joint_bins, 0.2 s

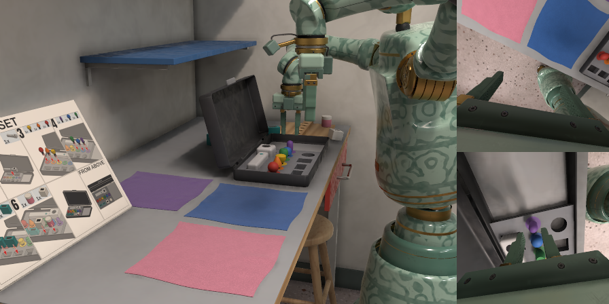R joints 115 41 -105 126 -116 94 -22, 413 -145 96, 0 0 -100, -98 21 0, 32. L joints 18 129 4 121 156 -93 54, 383 376 267, 0 0 -100, 0 -100 0, 110. Torso joints 222. Base. Camera 438 1433 469, 11 -96 -27, -99 -11 -1

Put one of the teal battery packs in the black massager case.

130 138 129 133 130 127 123 75 128 128 128 128 128 128 128 255 128 128 128 128
